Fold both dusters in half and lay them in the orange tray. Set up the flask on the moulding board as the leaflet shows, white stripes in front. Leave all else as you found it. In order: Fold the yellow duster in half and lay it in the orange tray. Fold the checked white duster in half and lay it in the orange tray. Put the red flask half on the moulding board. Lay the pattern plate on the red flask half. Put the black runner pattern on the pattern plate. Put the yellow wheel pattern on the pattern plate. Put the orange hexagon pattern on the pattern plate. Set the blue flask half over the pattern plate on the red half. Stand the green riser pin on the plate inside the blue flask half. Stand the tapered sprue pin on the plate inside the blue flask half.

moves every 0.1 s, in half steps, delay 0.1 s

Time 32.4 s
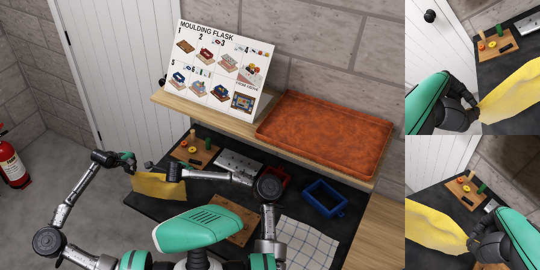C544 R463802491488599504529500596000t516550621i515564625m506545563r490543556l478542551e546770453 L417804505512599496470500404000t516456622i516442624m507455562r490457556l478458551e364779413

hold
hold
hold
hold
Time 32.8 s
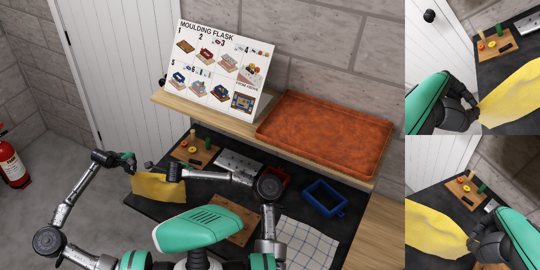C544 R463802491488599504529500596000t516550621i515564625m506545563r490543556l478542551e546770453 L417804505512599496470499405000t516456622i516442624m507455562r490457556l478458551e364779413

hold
hold
hold
hold
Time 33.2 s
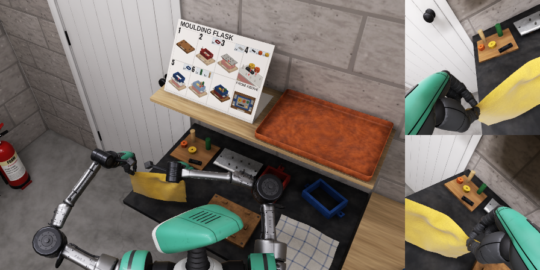C544 R463802491488599504529500596000t516550621i515564625m506545563r490543556l478542551e546770453 L417804505512599495470499405000t516456622i516442624m507455562r490457556l478458551e364779413

hold
hold
hold
hold
